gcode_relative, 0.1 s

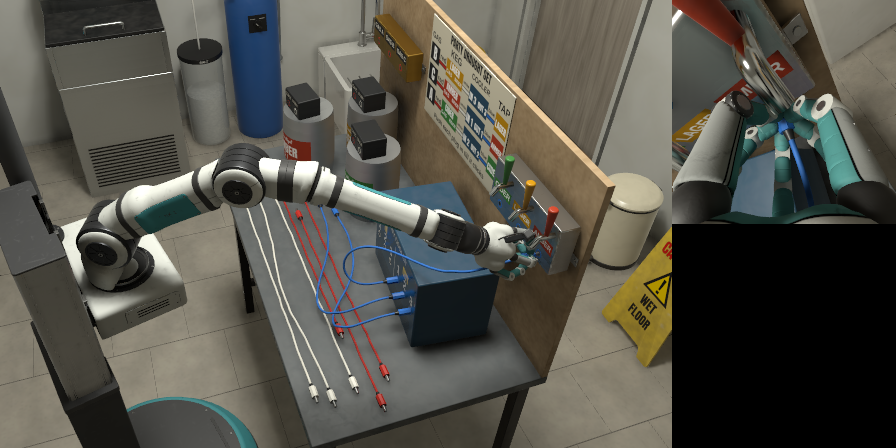R 808 -485 388, 81 -20 -55, -53 13 -84, 15, tips 0 -14 142, 12 -4 142, 11 12 142, -11 12 142, -12 -4 141. Base. Camera -103 -1155 1452, 39 62 -68, 85 -53 0

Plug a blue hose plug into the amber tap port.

G91 G1 X5.4 Y-1.1 Z-0.2 A0.0 B0.0 C0.0 S16.4
